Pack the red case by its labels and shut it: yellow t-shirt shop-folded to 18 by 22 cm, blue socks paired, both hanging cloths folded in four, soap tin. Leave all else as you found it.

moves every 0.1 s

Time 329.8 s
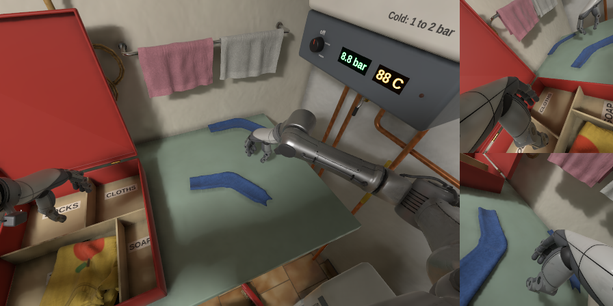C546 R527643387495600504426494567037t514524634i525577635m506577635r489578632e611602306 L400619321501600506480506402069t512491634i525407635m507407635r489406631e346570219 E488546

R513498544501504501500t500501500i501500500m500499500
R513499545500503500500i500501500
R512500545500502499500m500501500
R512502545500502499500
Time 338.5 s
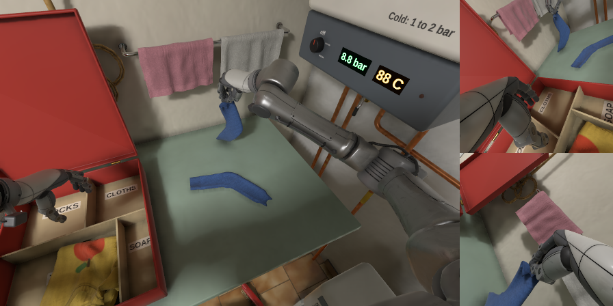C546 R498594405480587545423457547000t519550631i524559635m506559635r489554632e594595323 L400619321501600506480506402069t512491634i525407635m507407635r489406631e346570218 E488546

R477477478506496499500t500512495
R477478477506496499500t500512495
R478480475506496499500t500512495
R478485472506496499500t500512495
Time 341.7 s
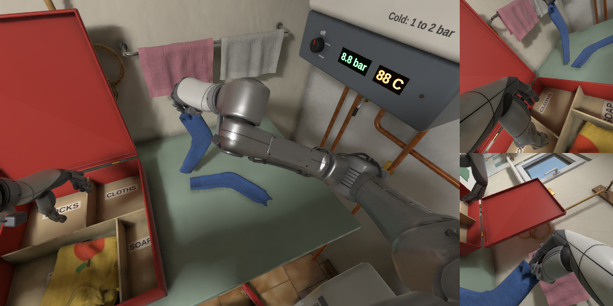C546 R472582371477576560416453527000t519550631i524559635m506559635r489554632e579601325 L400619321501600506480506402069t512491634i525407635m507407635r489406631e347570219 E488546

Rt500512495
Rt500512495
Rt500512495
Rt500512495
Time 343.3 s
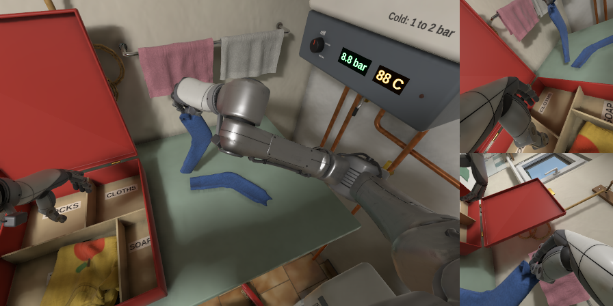C546 R472582371477576560416453527000t519550631i524559635m506559635r489554632e579601325 L400619321501600506480506402069t512491634i525407635m507407635r489406631e347570219 E488546

Rt500512495
Rt500512495
Rt500512495
Rt500512494
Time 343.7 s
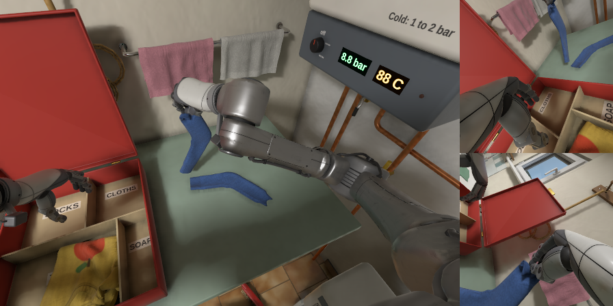C546 R472582371477576560416453527000t519550632i524559635m506559635r489554632e579601325 L400619321501600506480506402069t512491634i525407635m507407635r489406631e347570219 E488546

Rt500512494
Rt500512494
Rt500512495
Rt500512495
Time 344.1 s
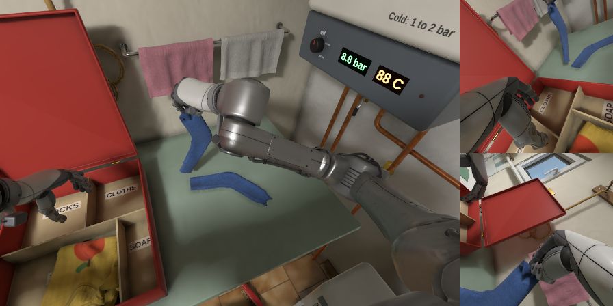C546 R472582371477576560416453527000t519550631i524559635m506559635r489554632e579601325 L400619321501600506480506402069t512491634i525407635m507407635r489406631e347570219 E488546

Rt500512495
Rt500512495
Rt500512495
Rt500512495
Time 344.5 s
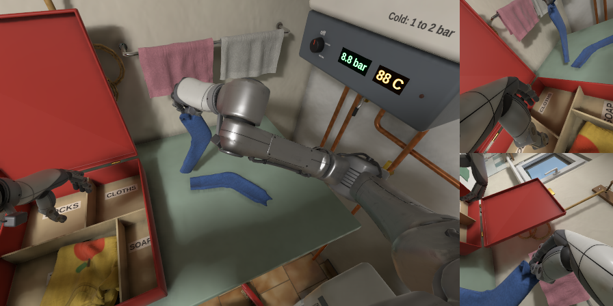C546 R472582371477576560416453527000t519550631i524559635m506559635r489554632e579601325 L400619321501600506480506402069t512491634i525407635m507407635r489406631e347570219 E488546

Rt500512495
Rt500512495
Rt500512495
Rt500512495
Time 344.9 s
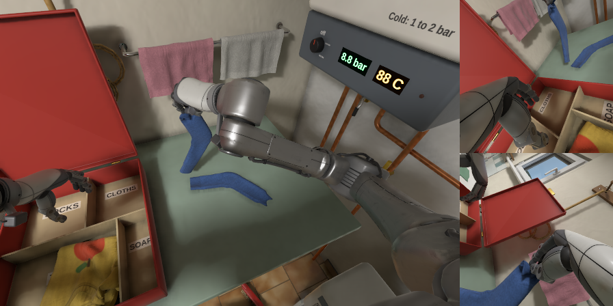C546 R472582371477576560416453527000t519550632i524559635m506559635r489554632e579601325 L400619321501600506480506402069t512491634i525407635m507407635r489406631e347570219 E488546

Rt500512494
Rt500512494
Rt500512494
R500500500500498497500t500512495
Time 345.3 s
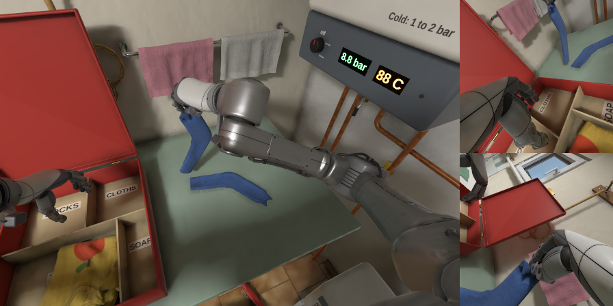C546 R472582371477576560416453527000t519550631i524559635m506559635r489554632e579601325 L400619321501600506480506402069t512491634i525407635m507407635r489406631e347570219 E488546

R498502501499495493500t500512495
R497502502498493490500t500512495
R497502501498492489500t500512495
R498502501498492489500t500512495
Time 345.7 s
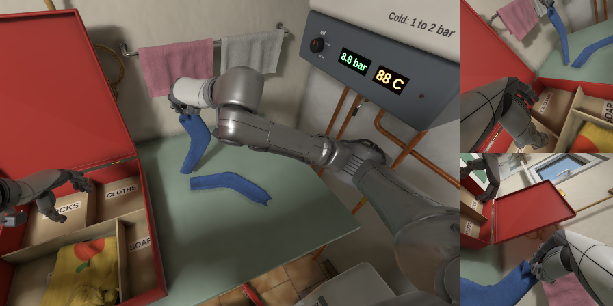C546 R471583371482580557408465519000t519550631i524559635m506559635r489554632e579592330 L400619321501600506480506402069t512491634i525407635m507407635r489406631e347570219 E488546

R498502501498492490500t500512495
R497502501498492490500t500512495
R497502501498492491500t500512495
R498502501498494492500t500512495
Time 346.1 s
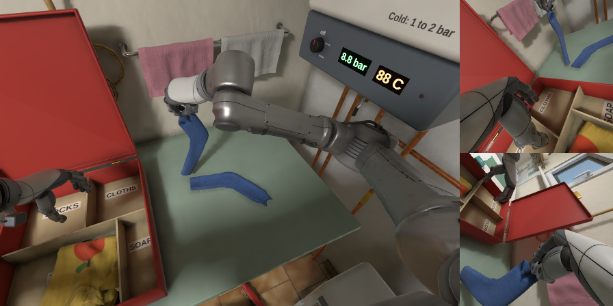C546 R469585372488584553402480509000t519550631i524559635m506559635r489554632e579583335 L400619321501600506480506402069t512491634i525407635m507407635r489406631e347570219 E488546

R499501501499495494500t500512495
R500500500499497497500t500512495
Rt500512494
R502499499500500500500t500512494
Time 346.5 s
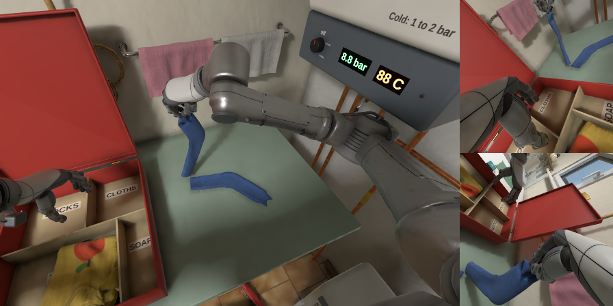C546 R469586372490586551401486505000t519551632i524559635m506559635r489554632e578579336 L400619321501600506480506402069t512491634i525407635m507407635r489406631e347570218 E488546

Rt500512494
R501499499t500512495
Rt500512495
Rt500512495
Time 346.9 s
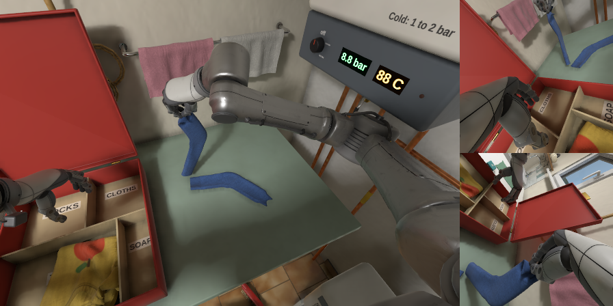C546 R469586373491586551401486505000t519550631i524559635m506559635r489554632e578579336 L400619321501600506480506402069t512491634i525407635m507407635r489406631e347570218 E488546

Rt500512495
Rt500512495
Rt500512495
Rt500512495
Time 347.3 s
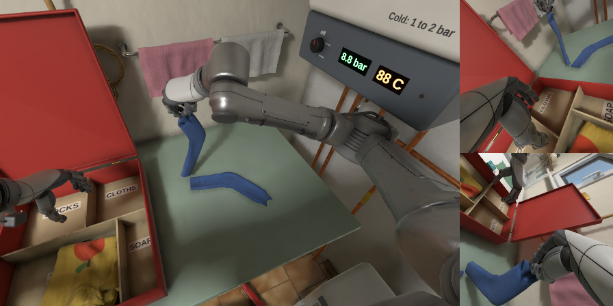C546 R469586373490586551401486505000t519550631i524559635m506559635r489554632e578579336 L400619321501600506480506402069t512491634i525407635m507407635r489406631e347570218 E488546

Rt500512495
Rt500512495
Rt500512495
Rt500512494
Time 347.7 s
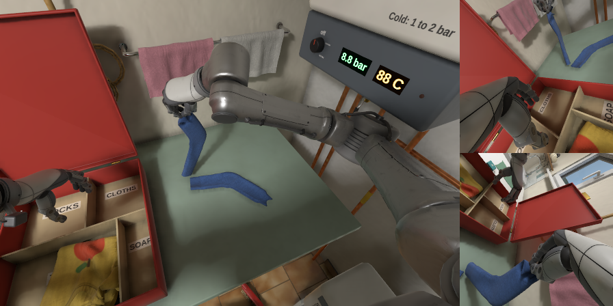C546 R469586373490586551401486505000t519551632i524559635m506559635r489554632e578579336 L400619321501600506480506402069t512491634i525407635m507407635r489406631e347570218 E488546

Rt500512494
Rt500512494
Rt500512495
R500500499t500512495
R498503498t500512495
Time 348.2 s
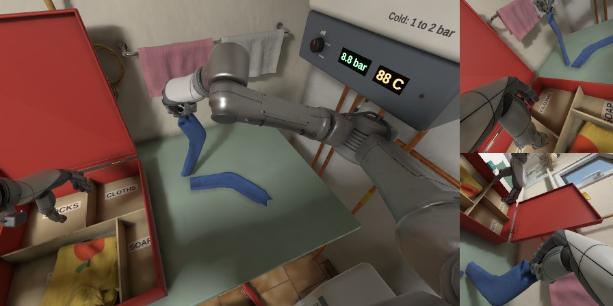C546 R468586372490586551401486505000t519550631i524559635m506559635r489554632e578579336 L400619321501600506480506402069t512491634i525407635m507407635r489406631e347570219 E488546

R495506498500499500500t500512495
R494507498t500512495
R497508497500499500500t500512495
R507510495500500501500t500512495
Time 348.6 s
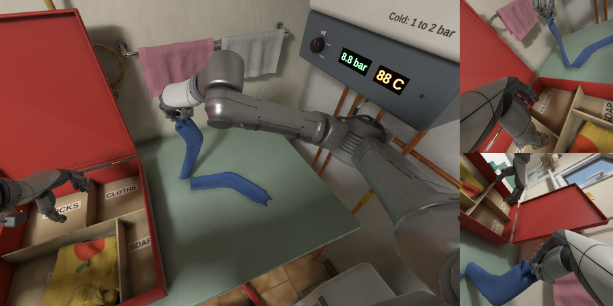C546 R466590372490586551401486503000t519550631i524559635m506559635r489554632e576581336 L400619321501600506480506402069t512491634i525407635m507407635r489406631e347570218 E488546

R516512493500502503500t500512495
R521512493501503503500t500512495
R522513492501503503500t500512494
R520514493500504504500t500512494
